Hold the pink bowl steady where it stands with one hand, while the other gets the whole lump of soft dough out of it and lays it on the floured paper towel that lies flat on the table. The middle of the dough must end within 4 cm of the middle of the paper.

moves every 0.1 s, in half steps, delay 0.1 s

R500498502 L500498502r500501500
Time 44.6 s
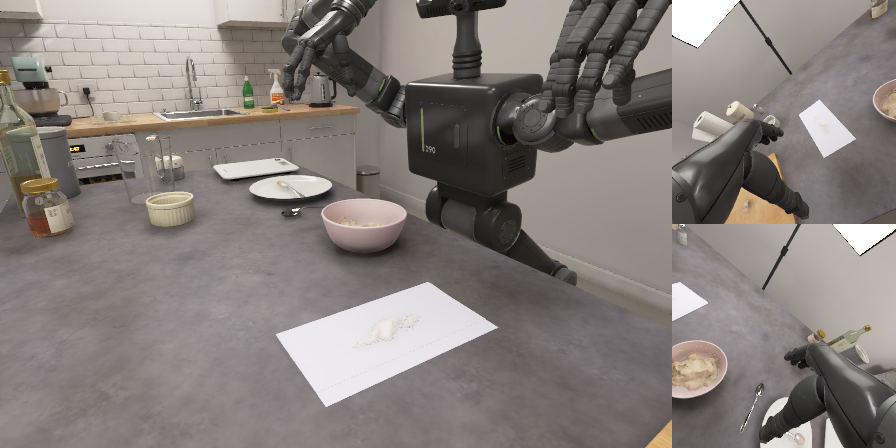C522 R495512443500600500414500449096t515488623i521606624m504606625r487607622l472604602e481484525 L563509353500600500586500551096t515512623i521394624m504394625r487393622l472396602e645504385

R502502502498496500500t500506501i500494501m500494500r500494500l500496502 L495500507500502500500t500494501i500506501m500506500r500506500l500504502
R505506503495490503500t500511501i500489501m500488500r500488500l500491504 L489502515500504500500t500489501i500511501m500512500r500512500l500509504
R507516505491482504500t500511501i500488501m500488500r500488500 L478508528500506500500t500492501i500507501
R513528503487474505500t500512500i500488500m500488500r500488500l500496502 L464516541500508500500t500495500i500505500m500505500r500505500l500504502
R516536500487470505500t500512500i500489500m500488500r500488500l501494503 L456522549500510500500t500495501
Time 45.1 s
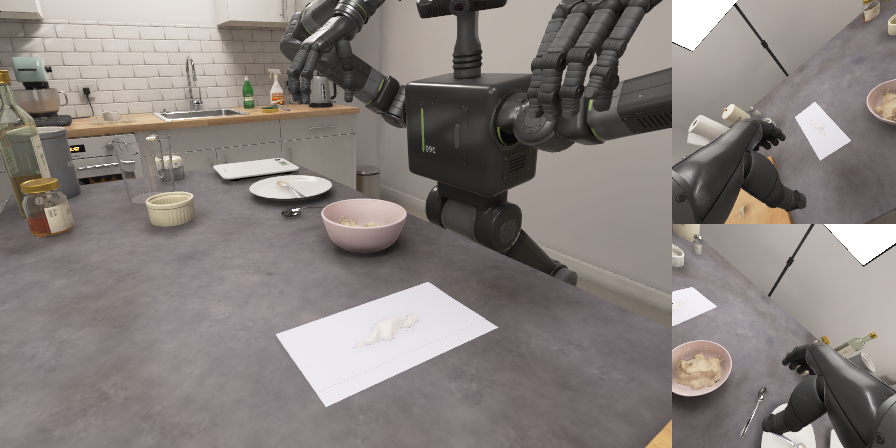C522 R496515443498600495420496441079t515500624i521593626m504594625r488594622l472596606e479486527 L560511357500600500588500548083t515502624i521404626m504405625r487405622l472404606e645504385

R520538499485470507500t500512500i500490500m500488500r500488500l501489503 L452522552500512500500t500485501i500508501m500503500r500501500
R520538499485470507500t500512500i500489500m500488500r500488500l500485502 L454522550500512500500t500497500i500501500m500501500
R520538499485470506500t500511500i500488500m500488500r500488500l500487500 L456522549500510500500t500504499i500498499l501501501
R518538500485470506500t500509500i500489500m500489500r500489500l500489500 L454524552500510502500
R516536498485470507500t500508500i500494500m500495500r500495500l500495500 L452524552500510502500i500498500l500501500
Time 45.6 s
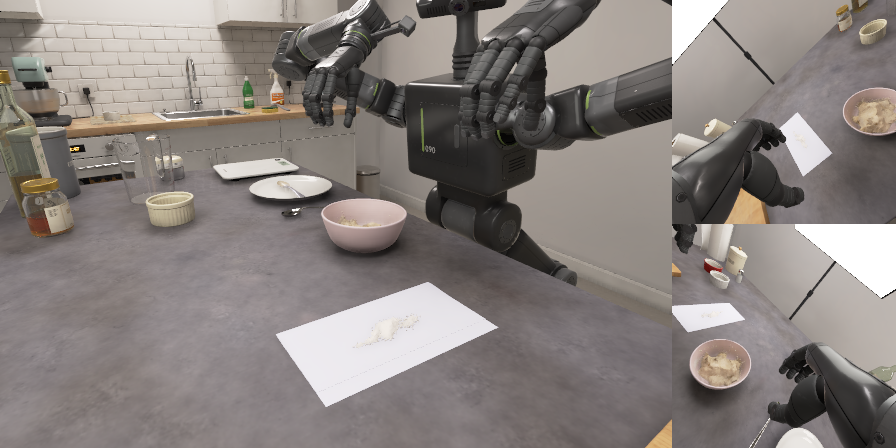C522 R501525441495598481440482422041t515518624i521574626m504574625r488574622l473578609e473495533 L547518370501600500592499539076t515498625i521407625m504407625r488406622l472405607e642499385

R516536496485470507500t500502500i500497500m500497500r500497500l500495500 L454522552500510502500l500499500
R515538494485470506500m500499500 L454522552500512500500
R513540495485470506500t500506499i500495499m500497500 L454522552500512500500
R511540493485468506500t500503500i500499500m500499500 L454522552500510502500
R510538491485468507500t500506499i500497499m500498499 L454522552500510502500
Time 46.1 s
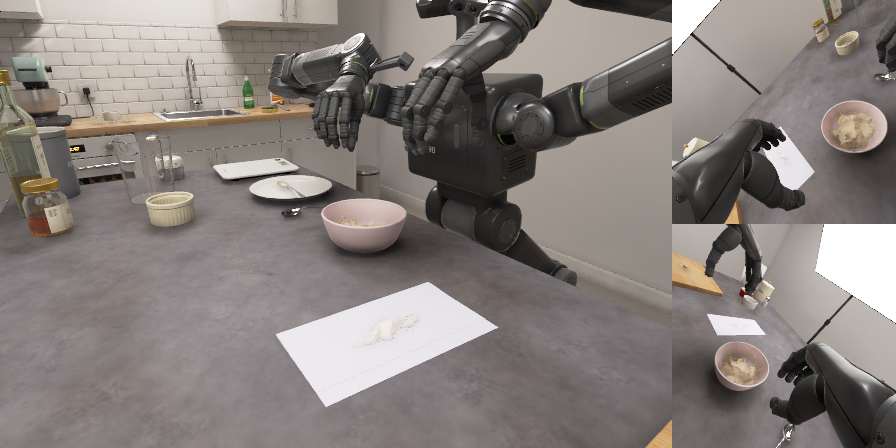C522 R505536439496594467465468412027t515525624i521567625m504568625r488569622l472572609e467508539 L535524383501600500596499529079t515500624i521406626m504406625r488406622l473405607e635490386

R510538490485470507500t500499500i500502500m500501500 L454522550500512500500
R509538488485470506500m500501500 L454524552500512500500
R505538487485470506500 L454522552500510502500
R503534487485470507500 L460520548500510502500
R504530489485470507500 L465518543500510502500
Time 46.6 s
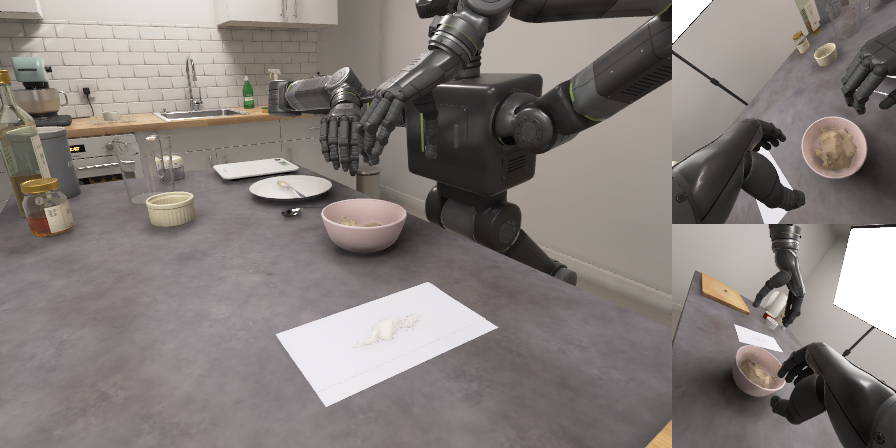C522 R508546435501589454493455411028t515525624i521569625m504569625r488569622l472572609e464522544 L522531396501600500598499520079t515500624i521406626m504406625r488406622l473405607e625481388

R502522491487474505500 L473514533500510502500
R501514496491480504500 L481508523500508500500
R502506498494488501500 L491502512
hold
hold
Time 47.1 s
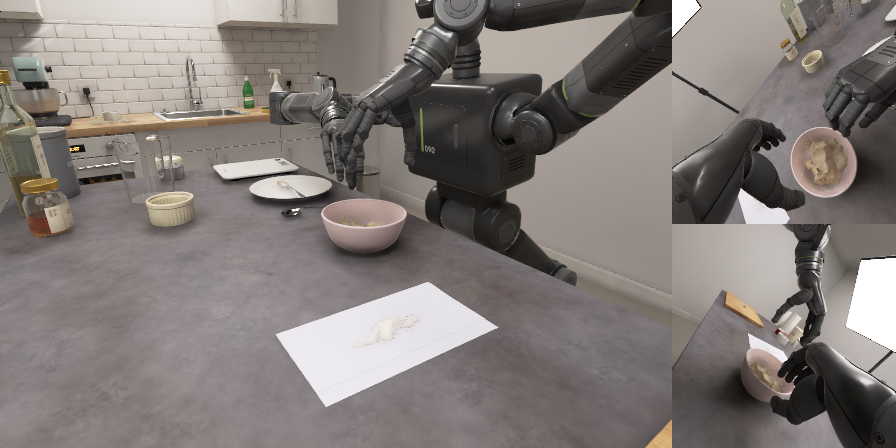C522 R508551432507585448511447416029t515525624i521569625m504569625r488569622l472572609e464528547 L516534402501600500599499513079t515500624i521406626m504406625r488406622l473405607e617478388

hold
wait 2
R501496504 L501496504
hold
R501496504
hold
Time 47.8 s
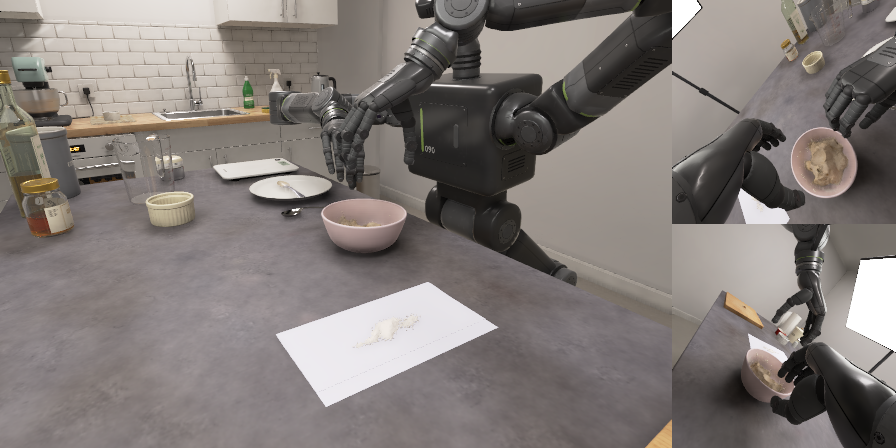C522 R508550432507585448510447416029t515525624i521569625m504569625r488569622l472572609e464528547 L516534402501600500599499514079t515500624i521406626m504406625r488406622l473405607e617478389

hold
R503510493 L499500506
R505524485 L498506511
R505538478498498500500 L494514518
R503540477t500502500i500498500m500497500r500497500l500497500 L491520523
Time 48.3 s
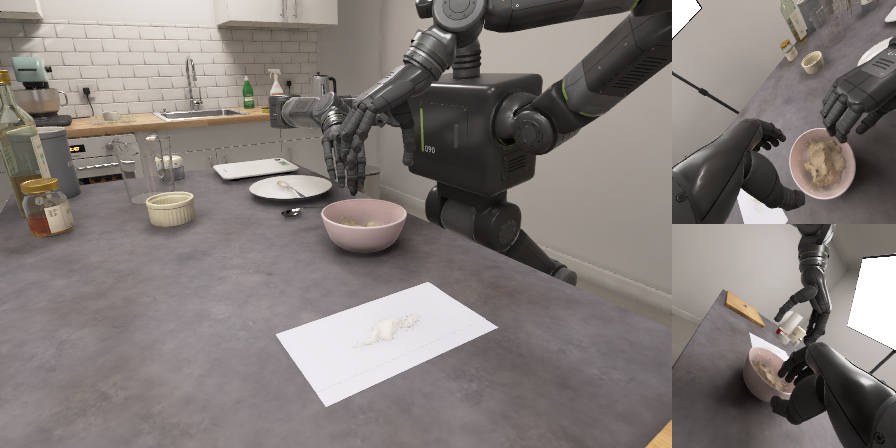C522 R509554430507585448511447416029t515525624i521569625m504569625r488569622l472572609e464530545 L516535403500600500599500514079t515500624i521406626m504406625r488406622l473405607e616477389

R504532481t500504500i500496500m500495500r500495500l500495500 L488524527
R502518489500500502500i500496500m500495500r500495500l500495500 L489526525
R503508497t500503500i500496500m500495500r500495500l500495500 L491526525500502502500
Rt500503500i500496500m500495500r500495500l500495500 L493528522e480504494
Rt500503500i500496500m500495500r500495500l500495500 L494532518e478514486
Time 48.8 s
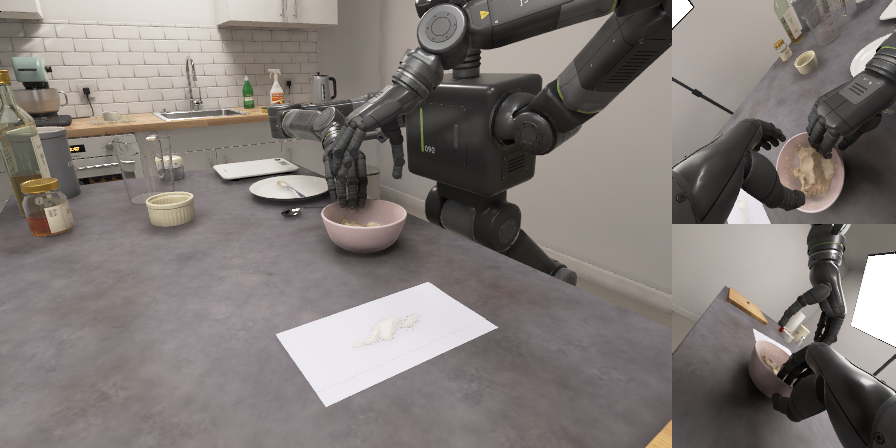C522 R509561426507585448512447416018t515529624i521564625m504562625r488563622l472565609e464536541 L513542409500600500599500513079t515500624i521406626m504406625r488406622l473405607e611474390

Rt500503500i500495500m500495500r500499500l500495500 L493532514e478512486
Rt500503500i500495500m500495500l500495500 L494528510e481510490
Rt500504500i500495500m500495500l500495500 L498526509e486512491
Rt500504500i500495500m500495500l500495500 L501518506e491516488
Rt500504500i500495500m500499500l500496500 L501508504e497514488
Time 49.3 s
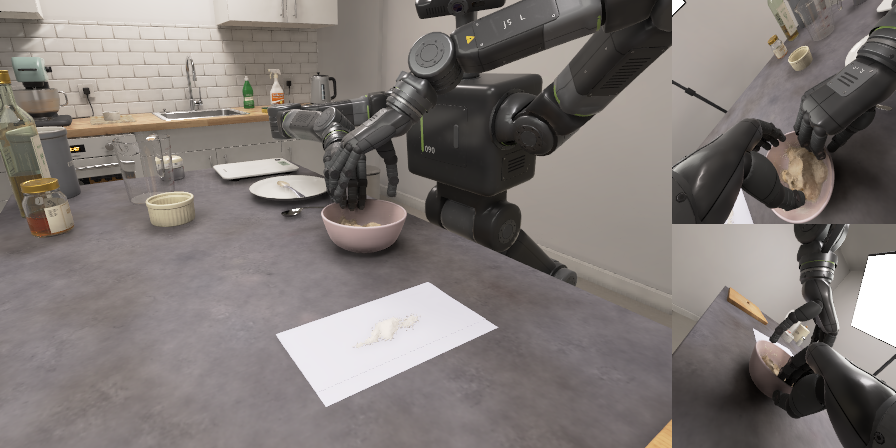C522 R509561426507585447512447416006t515535624i521556625m504555626r487561622l472557609e464537541 L511551412500600500599500513079t515500624i521406626m504406625r488406622l473405607e606477387

R500498502t500504500i500495500m500500499 L500502502e498508492
Rt500501500i500498500m500498499r500499499l501498500 Le499504496
Rt500505498i500496498m500495498r500498499l501496500
Rt501512496i499493497m500494498
Rt501516494i499491496m500494498 L500500502
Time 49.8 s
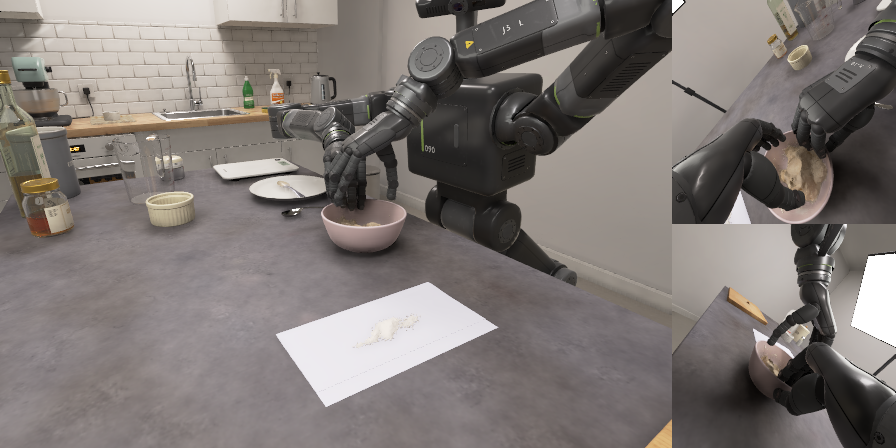C522 R509561426507585447512447416001t515537624i521553626m504554625r487561621l473551609e465537541 L511552411500600500599500513079t515500624i521406626m504406625r488406622l473405607e605479386

Rl500499500 L500516502498500500500
Ri499490496m501493497r500498499l500499500 L500534502
L503544503
L500544502t500499500i500502500m500501500r500501500
L500540502500498500500t500495500i500501500l500501501
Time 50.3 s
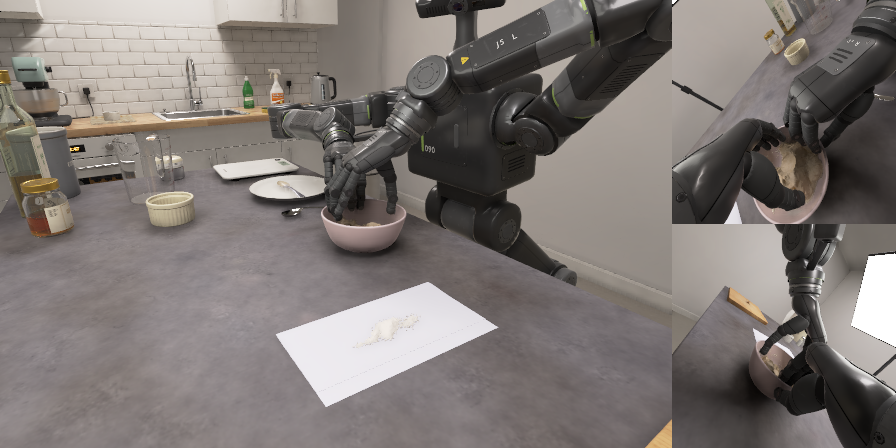C522 R509561426507585448512447416000t515538624i520552625m504553626r487560621l473549609e465537541 L511559411500600500599500513079t515500624i521406626m504406625r488406622l473405607e603480385

L500532502t500497500i500501500m500502500r500502500l500499500
L501526504t500497500i500504500m500504500r500504500l500504501
L501522504t500496500i500507500m500505500r500505500l500504502
L502520502t500495500i500504500m500505500r500505500l499506502
L502518502t500493500i500506500m500507500r500507500l500508501
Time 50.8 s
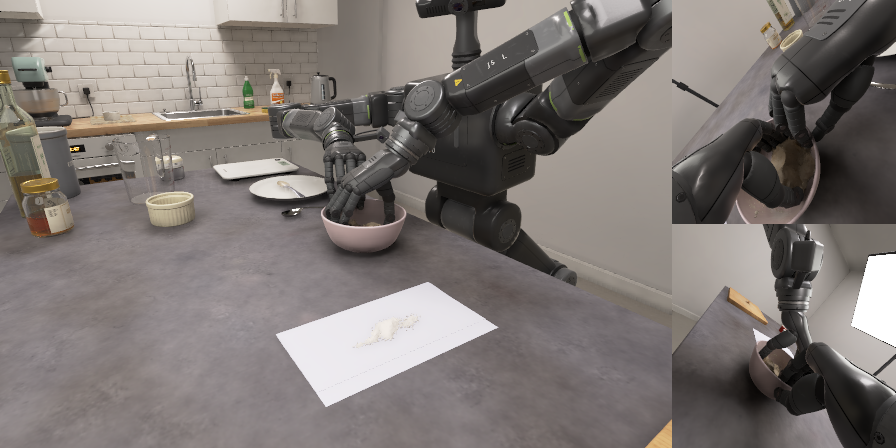C522 R509561426507585448512447416000t515538624i520552625m504553626r487560621l473549609e465536541 L511567411499600499599501513069t515495624i521411625m504411625r488411621l473409608e599483383

L504518501i500511500m500511500r500506500
L504516501t500493500i500512500m500512501r500507500l500506500
Lt501488500i500512500m500512500r500510500l499509500
Lt501487500i500512500m500512500r500512500l500512500
Lt501487500i500512500m500499500r500512500l500511500
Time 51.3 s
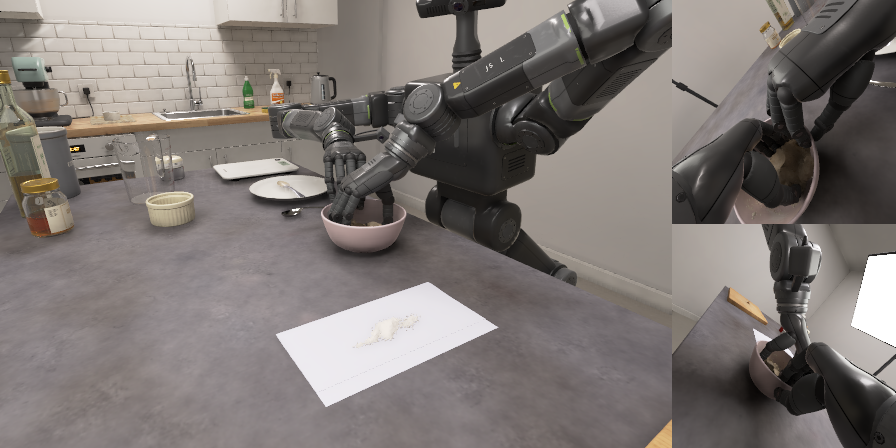C522 R509561426507585447512447416000t515538624i520553625m504553626r487560621l473549609e465537541 L511567411499600499599501513053t514490624i521422626m504423625r487422622l472423609e598483383

Lt502500500i500513500m500497500r500511500l500505500
Lt502494500i500503499m500503500r500504500l500501500
Lt502486499i499506498m500507500r500503499
Lt503480497i499508497m500508499
Lt503480497l500501500
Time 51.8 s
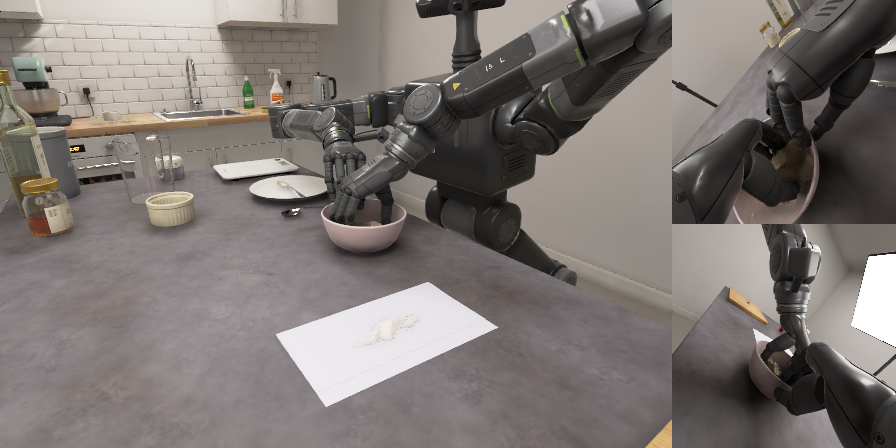C522 R509561426507585447512447416000t515538624i520553625m504553626r487560621l473549609e465537541 L511568411499600499599501513042t513484624i521429625m504426625r487431622l473430609e598483383

Lt502484497i500509498m501507499r500504500l500503500
Rt502515494r500499500 Li500508499r500504500
Lt501489498i500508499m500506500r500505500l500503500
Lt501490498i500508499m500506499l500503500
Lt501490498m500506499r501505500l500503500
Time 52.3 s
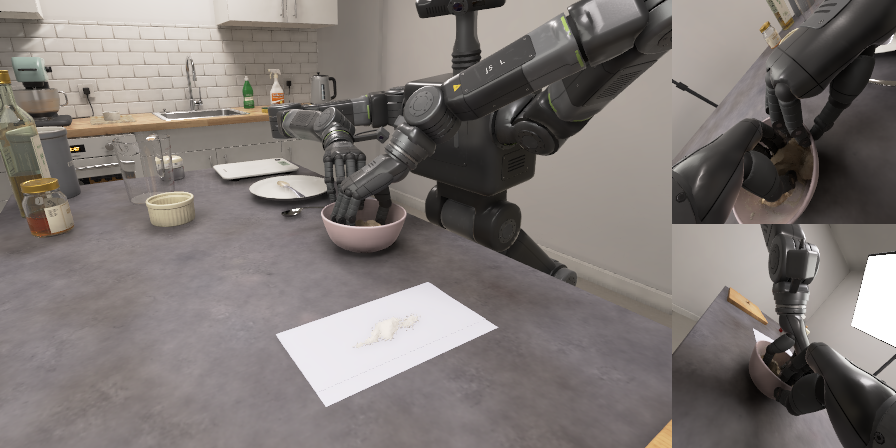C522 R509561426507585448512447416000t515538624i520553625m504553626r487561621l473549609e465536541 L511568411499600499599502513025t515472623i521434624m504432624r487434622l473433609e598484383

Lt501490498i499508499m500506499l500503500
Lm500506500r500505500
Lt501491498i499507499m500506500l500502500
Lt501490498i500508498m500506499r500505499l500503500
Li500508498m500506499r500505499
L508506498t500490497m501506499l500503500
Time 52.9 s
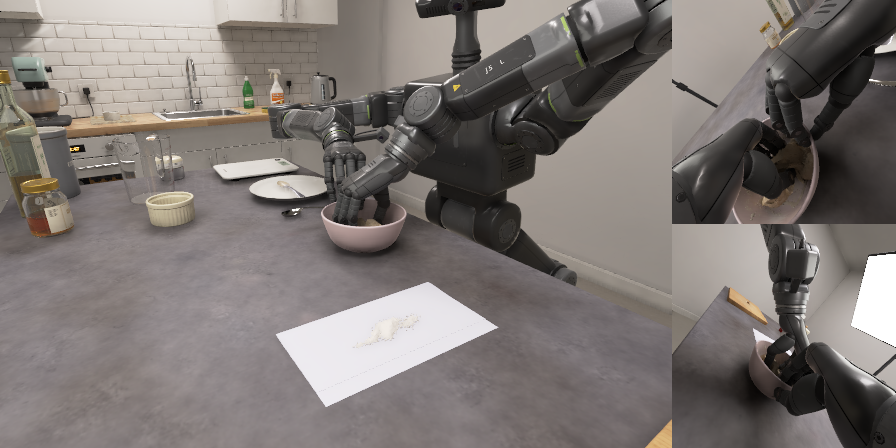C522 R509561426507585447512447416000t515538624i520552625m504553626r487561621l473549609e465537541 L511568411498600499599502513016t516468623i521439624m504436624r487438622l473439609e598484383

L509502494t500490497i500508498m501506499r501505499
L510498490t500491498l499502500
L509494488t500494499i499505499
L508488490t500497500m500503500r500504500l500502500
L506484492t499499500i500503500r500505500l500502500
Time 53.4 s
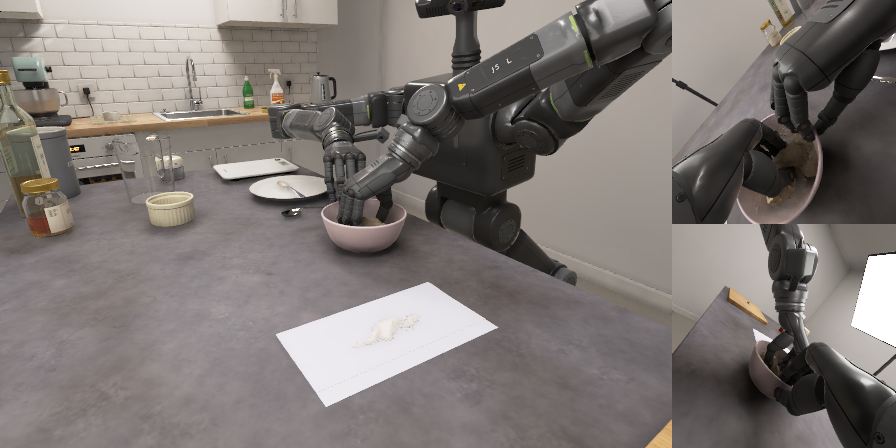C522 R509561426507585447512447416000t515538624i520552625m504553626r487561622l473549609e465537541 L512568409499600500599501513011t517467623i521442624m504440624r488441622l472442609e600484382

L503480495t499500500i500502500l500502500
L502476500l500502500
L502474502t498500500r500503499
L500474502i500501500m500502500
L500472502t499500500
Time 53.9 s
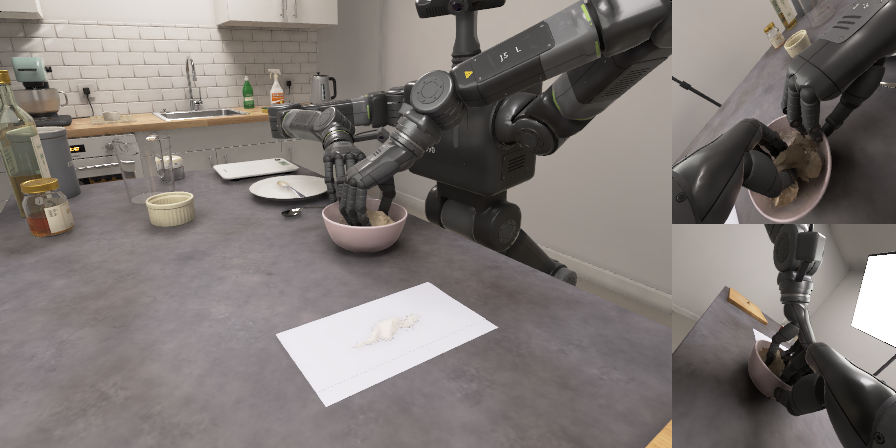C522 R509561426507585448512447416000t515538624i520552625m504553626r487561622l473549609e465536541 L513562408500600500599500514014t516470624i521442625m504441625r487444623l473445609e604482384

L500470502t499499500
L500466502r500502499l500501500
L500464502r500502499
L500442498
L500418492t499498500
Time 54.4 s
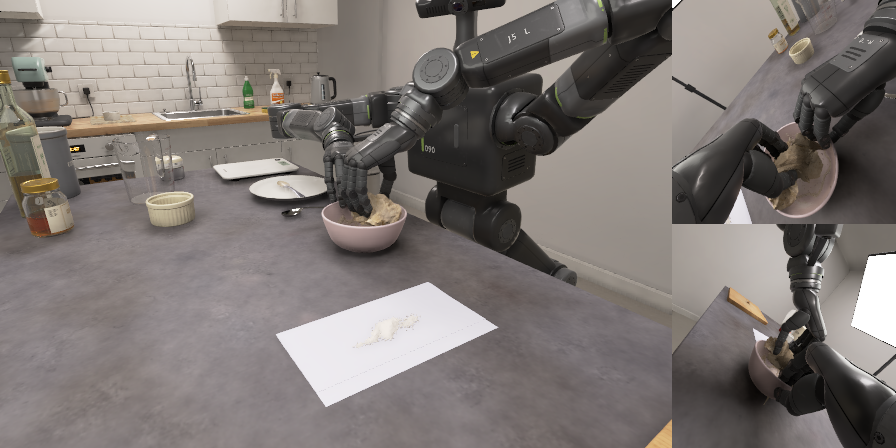C522 R509561426507585448512447416000t515538624i520552625m504553626r487561622l473549609e465536541 L513554408500600500599500514015t516472624i521442625m504441625r487446622l473446609e607480385

L500412473500502498500
L501420451500504498500r501502500
L503448423500506500500i500501500m500502500
L503480407500508500500l500501500
L503504399500510498500i500502500r500502499
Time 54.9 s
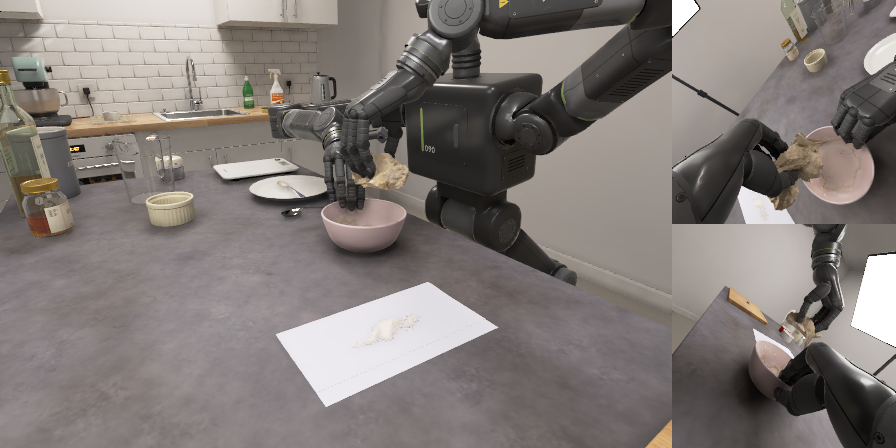C522 R509561426507585447512447416000t515538624i520552625m504553626r487561622l473549609e465537541 L513536395500600500599500510015t516472625i521442625m504442626r488447622l473446609e614482384

L503510399500510498500t499497500r500502499
L504516401500510500500l500501500
L502522403498510500500t499496499m500502499r500502500
L503534405498510498500i500502500r500503500l500501500
L502542409500510500500m500503500l500501500
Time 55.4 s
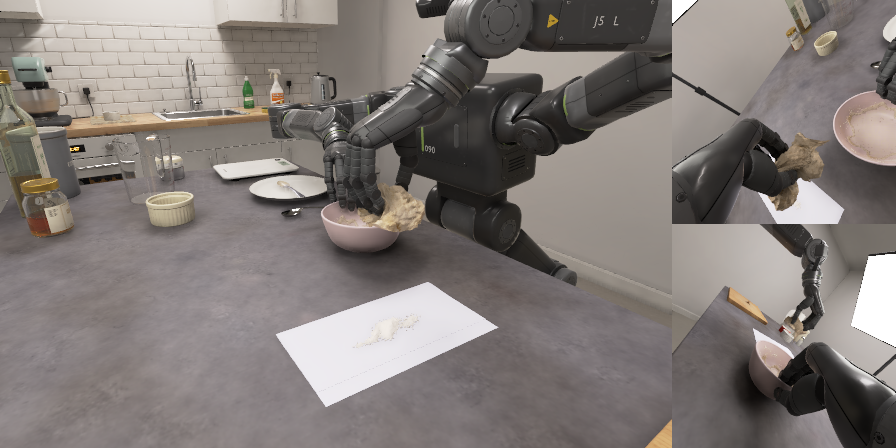C522 R509561426507585448512447416000t515538624i520552625m504553626r487560621l473549609e465536541 L514541367501600500600499501014t516472625i521443626m504443626r487448622l473447609e614493378

L502548421500508500500
L504546437498508500500i500502499
L503536458498508500500t500496499r500502499l500501500
L502524475498506500500
L500510492i500502500
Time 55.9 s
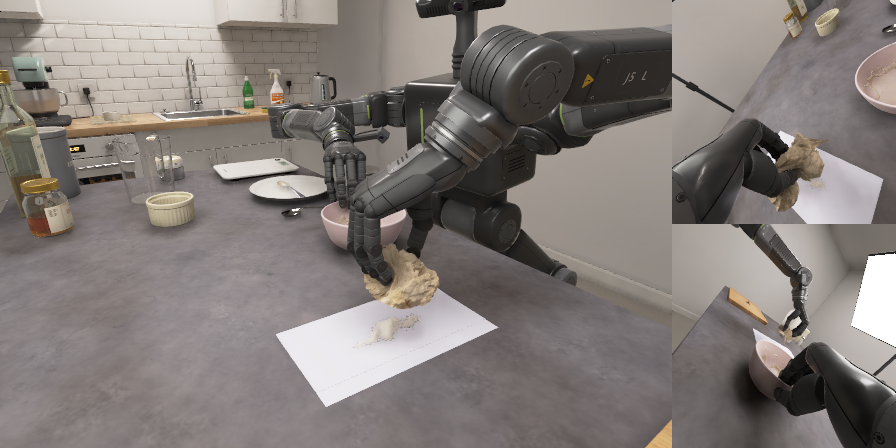C522 R509561426507585448512447416000t515538624i520552625m504553626r487560621l473549609e465537541 L514553350501600501600499493013t516472625i521444626m504444626r487449622l473448609e610502374

hold
hold
L500496502
Lt499496500
L501506504
L499518506t499495499m500502499
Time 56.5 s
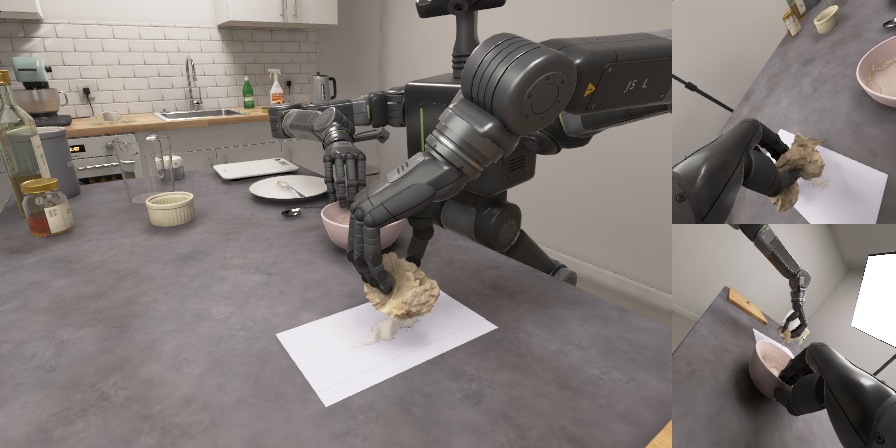C522 R509561426507585448512447416000t515538624i520552625m504553626r487560621l473549609e465537541 L514554349501600500600499492013t516472625i521444626m504444626r487449622l473449609e609502374

L499532506i500503499r501503499l500501500
L501540504m500503499
L501538504
L501528504500500502500
L501518504r500501500
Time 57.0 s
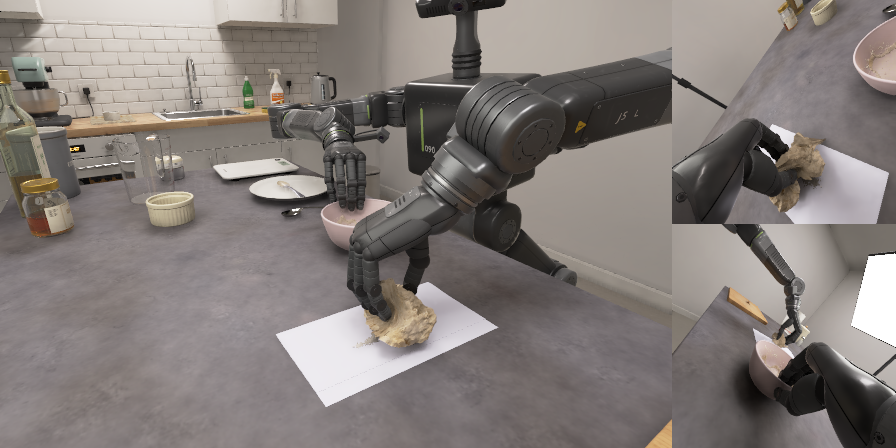C522 R509561426507585448512447416000t515538624i520552625m504553626r487560621l473549609e465537541 L514564349501600500600499492011t515471625i521445626m504445626r488451622l473450609e609505373

L501510504
L501504504
hold
hold
hold
